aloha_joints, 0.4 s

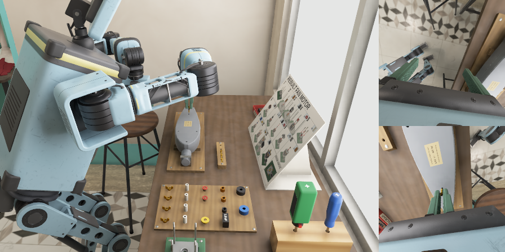R joints 125 12 -99 82 -82 84 16, 531 -15 108, -2 -1 -100, -81 59 1, 8. L joints 118 33 -85 133 -89 94 -27, 343 99 125, 0 0 -100, 80 -60 0, 110. Torso joints 379. Base. Camera -166 -1051 716, 49 72 -49, 83 -56 0
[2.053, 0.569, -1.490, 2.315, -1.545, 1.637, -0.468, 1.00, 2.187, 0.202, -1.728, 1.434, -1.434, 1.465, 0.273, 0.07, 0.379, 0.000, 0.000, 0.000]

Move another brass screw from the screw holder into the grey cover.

[2.052, 0.569, -1.490, 2.315, -1.545, 1.637, -0.469, 1.00, 2.182, 0.195, -1.730, 1.427, -1.438, 1.460, 0.274, 0.00, 0.379, 0.000, 0.000, 0.000]
